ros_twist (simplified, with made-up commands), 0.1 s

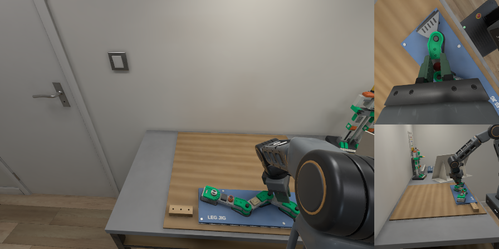R 394 -141 82, -23 -41 -88, -88 48 1, 18. Base. Camera 28 173 622, 82 6 -57, 7 -100 0

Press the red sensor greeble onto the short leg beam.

twist: {linear: {x: 0.004, y: -0.004, z: -0.016}, angular: {x: 0.00, y: -0.04, z: 0.00}}
gripper: {position: 0.000}
cmd_vel: {linear: {x: 0.000, y: 0.000}, angular: {z: 0.00}}
